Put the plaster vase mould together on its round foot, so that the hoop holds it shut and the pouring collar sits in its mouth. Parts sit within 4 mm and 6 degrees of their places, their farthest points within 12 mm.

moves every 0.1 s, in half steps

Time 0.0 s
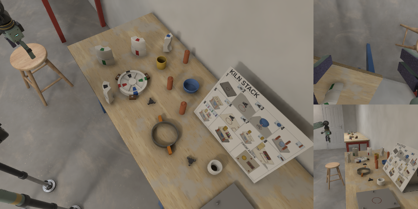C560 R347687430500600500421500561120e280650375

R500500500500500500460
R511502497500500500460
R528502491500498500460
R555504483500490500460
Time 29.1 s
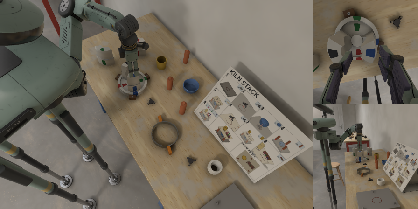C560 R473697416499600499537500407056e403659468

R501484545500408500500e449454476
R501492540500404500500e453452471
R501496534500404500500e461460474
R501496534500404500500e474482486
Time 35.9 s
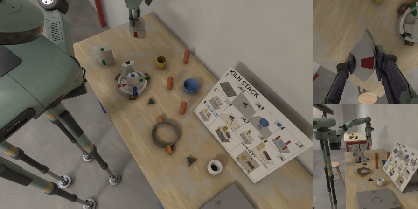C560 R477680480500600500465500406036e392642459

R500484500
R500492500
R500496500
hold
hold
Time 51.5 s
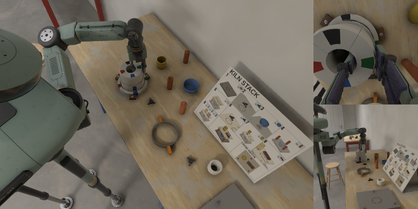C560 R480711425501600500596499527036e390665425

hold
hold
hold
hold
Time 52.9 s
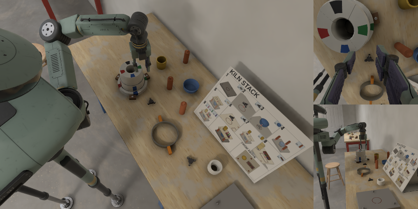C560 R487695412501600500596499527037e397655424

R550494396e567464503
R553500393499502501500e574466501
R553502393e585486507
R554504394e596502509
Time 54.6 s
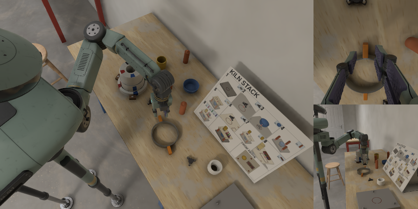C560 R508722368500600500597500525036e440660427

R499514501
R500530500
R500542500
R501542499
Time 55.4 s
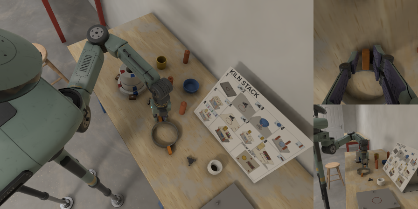C560 R508734368500600499597500526025e440665429

R500506500
R500502500
hold
R500500500500498500477
hold
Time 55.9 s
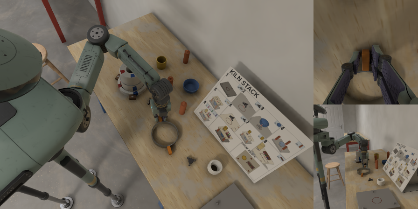C560 R508735368500600499597500526023e441666429

hold
hold
hold
hold
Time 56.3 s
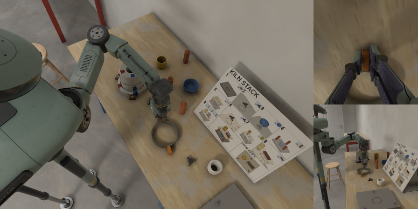C560 R508735368500600499596500526014e441666429

hold
hold
hold
hold
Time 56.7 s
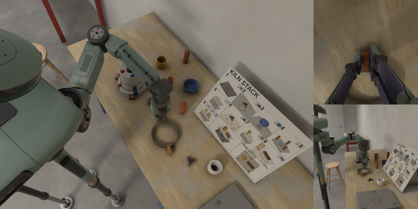C560 R508735368500600499596500526013e441666429

R500484500
R500464500
R500434500e493468493
R500410500e490458490
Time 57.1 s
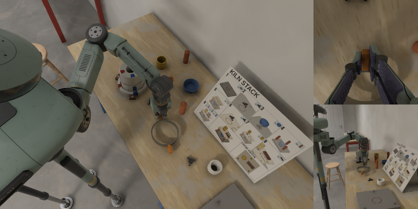C560 R508728368500600500596500526013e440662428

R497396506e483456489
R490394513e473458491
R477400533e457470495
R464412552500496500500e439480500
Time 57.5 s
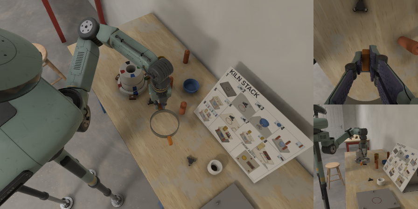C560 R506706371501600500597499526013e434654426

R451440572500490500500e418496504
R441468585500486503500e405510506
R435488593500486503500e401522505
R434496598501486501500e400528501
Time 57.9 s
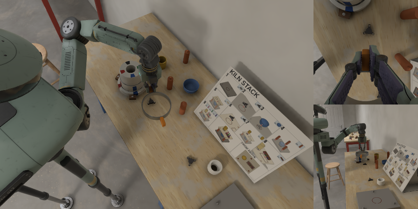C560 R494697388500600500594500534013e415655428

R434500595500486500500e401524493
R435502593500486500500e399500478
R434500595500486500500e403496471
R435500593501486501500e419508475
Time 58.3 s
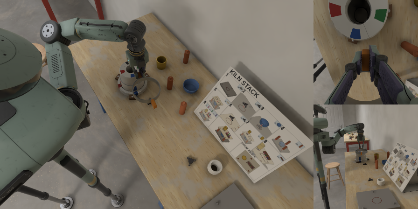C560 R481697408500600500590500543013e394657424

R434500595500486500500e424502469
R435500593500486500500e434488465
R435498590501486501500e446494470
R438500590501488501500e456510480
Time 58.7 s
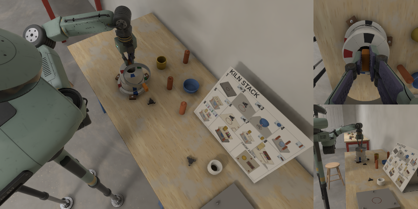C560 R469697425500600499586500551013e380657418

R449506576500492500500e469516486
R461508555
R479508530
R492508514
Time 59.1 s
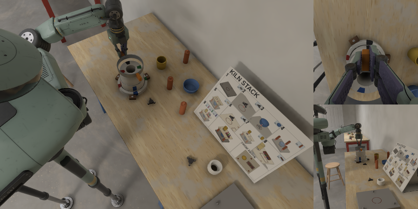C560 R459698440500600500583500555013e375661416

R499508504
hold
hold
R501498499
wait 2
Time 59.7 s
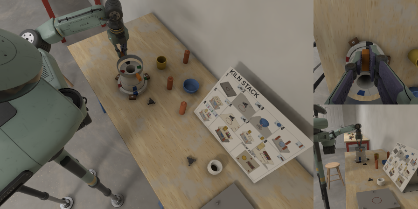C560 R459699441500600500584500555013e375661416

R500508500e496494496
R500516500499500499500e496488493
R500520500e494488492
R500518500e494490492
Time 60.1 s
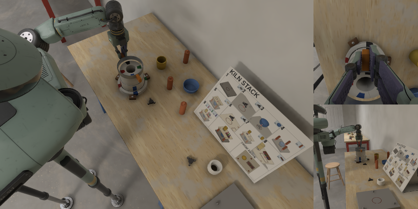C560 R459702441500600500584500555013e374659415

R500514500e496496496
R500510500e500500500
hold
hold
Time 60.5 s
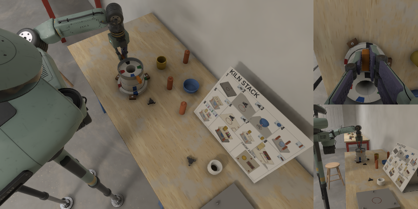C560 R459705441501600500584500555013e373659415

hold
R500500500500500500516
hold
hold
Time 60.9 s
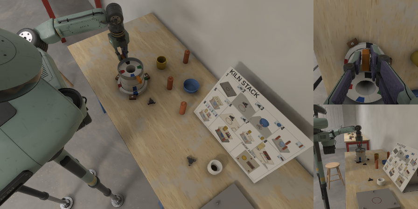C560 R459705441500600500584500555018e373659415

hold
hold
hold
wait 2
R500480500500500500540
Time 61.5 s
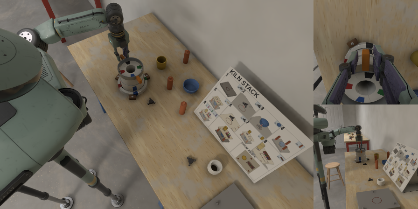C560 R459704441500600499584500555030e373659415

R501462499500494500540
R507460490500472500540
R514470480500450500540e508456486
R518482473500434500540e508452483
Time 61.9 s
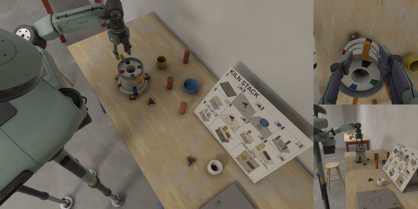C560 R461697438501600500568500574056e375653413

R518492470500426500540e510474493
R519500471500424500540e510494504
R519502471500424500540e511502508
R521500470500424500540e511500508
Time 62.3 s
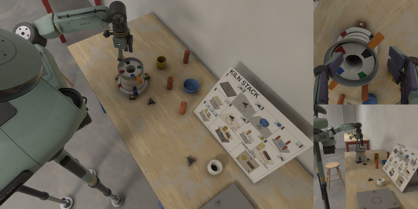C560 R464697432500600501519499598091e377650413

R521500470500424500533e514504511
R521502470499424499500e514500508
R519506471499426499500e513504510
R519510471500430500500e514506511
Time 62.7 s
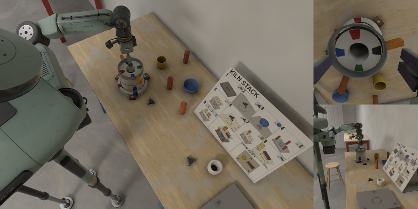C560 R469697425500600500465500594120e379650415

R518514476500440500500e514496505
R512516484499462499500
R505512491
R500508497
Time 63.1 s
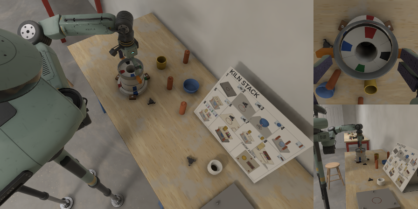C560 R471700422500600500445500583120e381650415

R500502500500500500500
hold
hold
R500512500
R500522500499500501500
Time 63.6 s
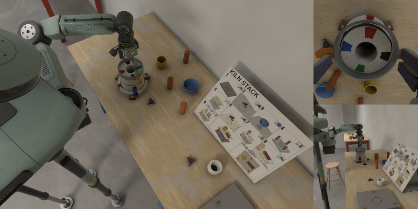C560 R471701422500600500445500583120e381650415

R500530500
R500530500
R499530501
R499534501
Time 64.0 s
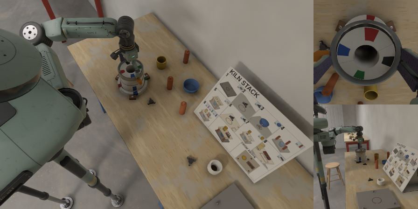C560 R471706422500600500445500583120e381653417

R500534500e497508503
R500536500
R499534499
R500532500
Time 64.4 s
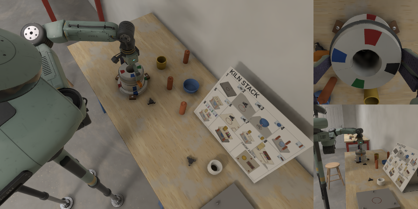C560 R471712422500600500445500583120e381655417

R500530500
R499528501
R499522501
R500518500
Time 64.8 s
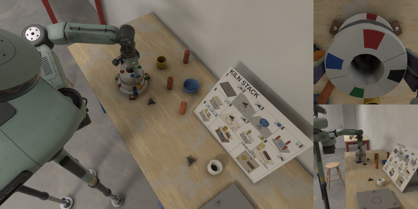C560 R471716422500600500445500583120e381657418

hold
hold
R500498500
R499474501e501484493
R499436501e501468487
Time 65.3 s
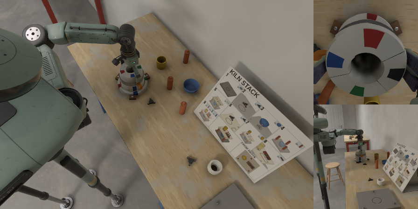C560 R471715422500600499445500583120e381656418

R501410496500500500460e504458484
R514414483e518468495
R529432467500500500500e536492515
R550460442500498500500
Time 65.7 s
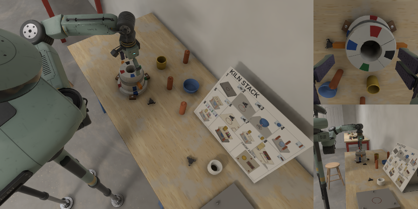C560 R473698419500600500445500583110e384650417

R568478424500496500500
R573492415500494500500e587492528
R575498414500492500500e594500529
R575500414499492499500e602510529
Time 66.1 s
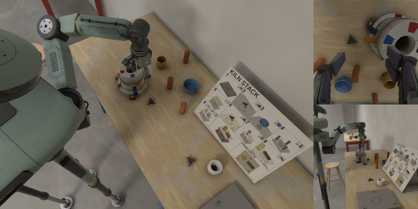C560 R488695402500600500441500581080e401648422

R573500415500492500500e605504521
R575500414499492499500e614514518
R575500414499492499500e613500503
R575500414499492499500e615502496
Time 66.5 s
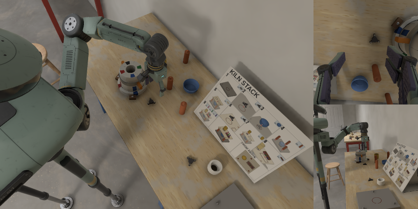C560 R501695386499600500437500578080e425649425

R575500414500492500500e617504488
R575502414499492499500e610496475
R575502414499492499500e610502470
R573498415500492497500e608510465
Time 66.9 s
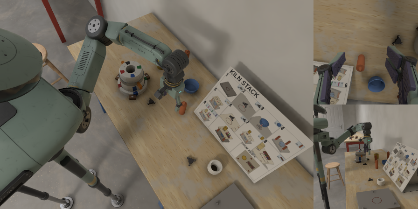C560 R517695367499600500432499574080e449648420

R575500416499494499500
R575500416499494499500
R575500414500492497500
R573500415500492497500e591504435
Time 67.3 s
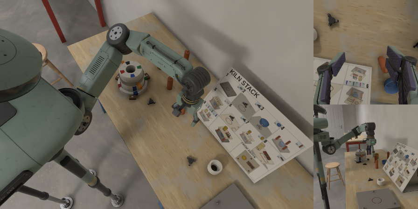C560 R534695347499600500428499569080e470648409

R575500414499492499500e592518430
R577502414499492499500
R576502415501492499500
R575502414500492497500
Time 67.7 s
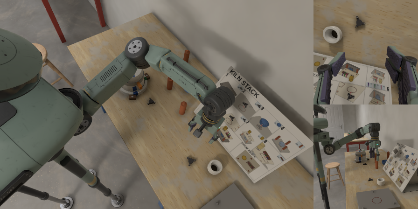C560 R550695328499600500424499565080e489651392

R572508417500494497500
R571526421500496497500e555516411
R564546431499496499500e544520423
R546572452
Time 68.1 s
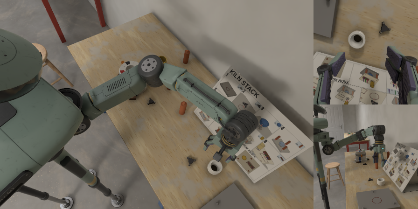C560 R564700311498600500421499562080e500654373

R528590474500500497500
R511586494
R503570500
R500542503
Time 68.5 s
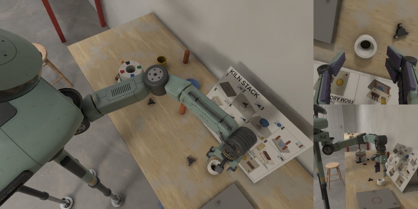C560 R567717307499600500421499562080e504663371

R500522503
R501508501
R500502500
hold
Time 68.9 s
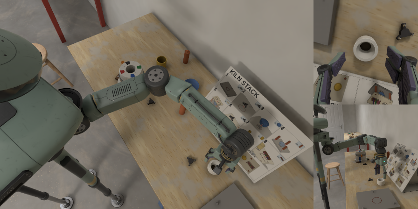C560 R567720308500600500421500562080e504665372

hold
R500514500e500498500
R500530500
R500540500
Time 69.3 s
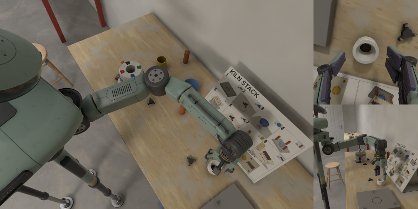C560 R567724308500600500421500562080e504665372

R500544500
R500540500
R500534500499500499487
R500524500
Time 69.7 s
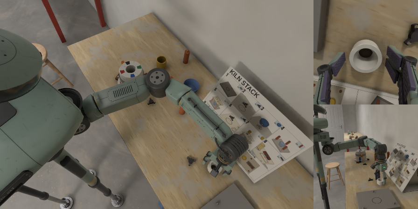C560 R567731308500600500421500562080e505670373

R499514499
hold
hold
R501500501500500500460
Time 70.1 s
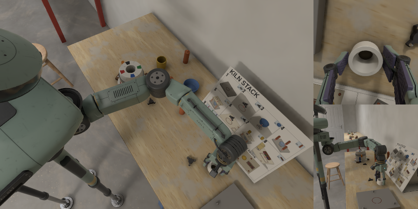C560 R567733307500600500421500562066e505671373

R501500501500500500460
R500500500500500500460
R499500499500500500460
R500500500500500500490
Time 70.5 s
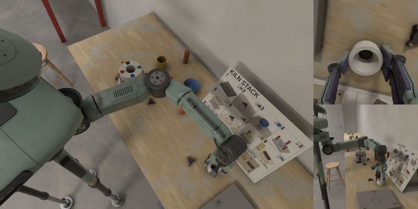C560 R567733308500600500421500562057e505671373

R500500500500500500490
R500500500500500500490
hold
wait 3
R500484500
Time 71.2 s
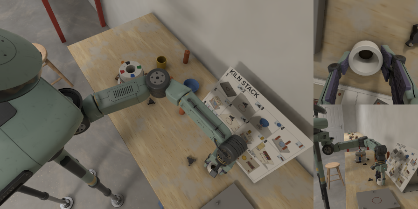C560 R567733308500600500421500562057e505671373

R500464500e498474493
R500432500
R500408500
R496394504
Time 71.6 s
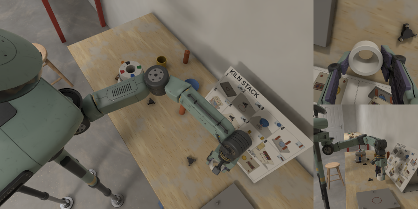C560 R567720308500600499421501562057e504664372

R488392513e484446499
R472400532e474444522
R457416550e463452545
R441442570e452466570
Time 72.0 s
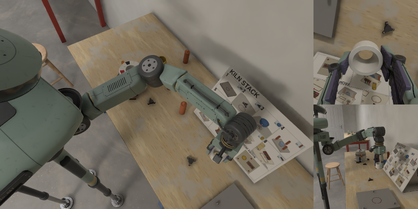C560 R562699314501600500421501562057e498653377

R431470581e442480586
R425490589501498501500e435490593
R424498591e430494591
R424500588e427498585
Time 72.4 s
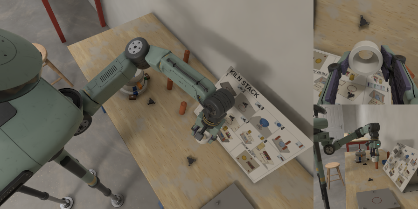C560 R547695331501600500421501561057e485650396

R424502588e421500579
R424502591
R424502591
R424502588
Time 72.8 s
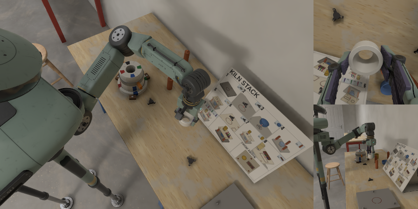C560 R532695350501600500421501561057e468651412

R424502588500498503500e405514558
R424500588e401514551
R425500586e398518546
R424502588
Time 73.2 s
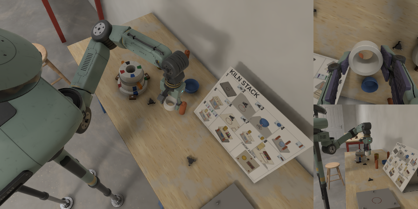C560 R518695366501600500420501560057e447655424

R424502588e395524532
R424502591e380502518
R423500589e379498508
R424500588e380494498
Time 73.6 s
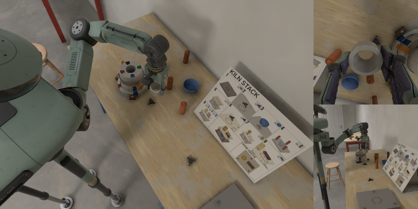C560 R500695387500600500420500560057e423657428

R424500588e384496491
R424500588501498501500e389502485
R425500586e393496475
R425500589e403502474
